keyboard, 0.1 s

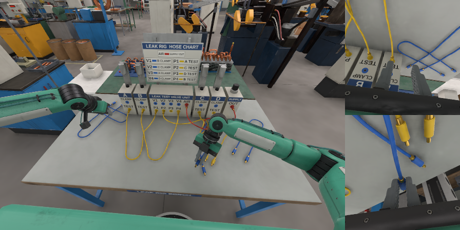R 126 578 268, -31 87 -39, 79 0 -61, 14. L -339 453 462, 4 87 50, -100 0 8, 35. Base. Camera 1460, 0 71 70, 100 0 0

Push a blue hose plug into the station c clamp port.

R> d1 r5 w15 e8 x13
